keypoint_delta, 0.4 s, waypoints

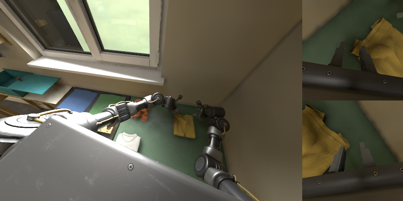R 355 693 403, -10 86 50, 61 -34 72, 32. L 204 692 433, 45 83 31, 43 10 -90, 32. Base. Head 22 53. Camera 786, 0 80 60, 100 0 0

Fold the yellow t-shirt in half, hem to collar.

R488516562511516386495547417 L505524529491508437514517457 B500500500 E499500
